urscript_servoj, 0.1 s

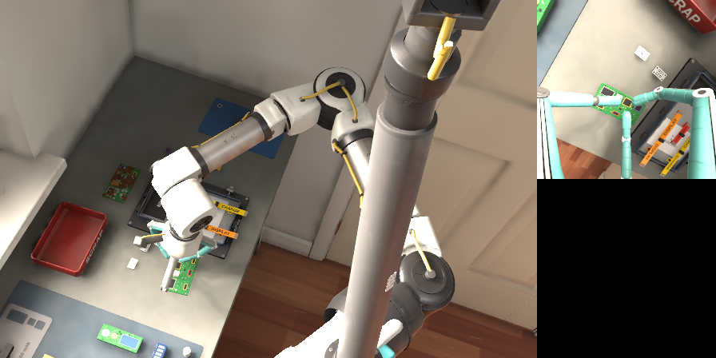R joints 109 25 -99 113 -93 79 -40, 468 29 795, 14 5 -99, 62 -78 5, 20, tips 0 -17 167, 14 8 167, -14 8 167. Torso joints 207. Camera -29 344 2037, 37 -42 -83, -62 -77 11
servoj([1.9070, 0.4339, -1.7327, 1.9636, -1.6312, 1.3747, -0.7060])
rq_move(225)
set_thumb([0.000, -0.017, 0.167])
set_index([0.014, 0.008, 0.167])
set_middle([-0.014, 0.008, 0.167])
set_torso([0.207])

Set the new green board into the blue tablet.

servoj([1.9019, 0.4292, -1.7357, 1.9921, -1.6450, 1.3721, -0.6719])
set_thumb([0.000, -0.017, 0.168])
set_index([0.015, 0.008, 0.168])
set_middle([-0.015, 0.008, 0.167])
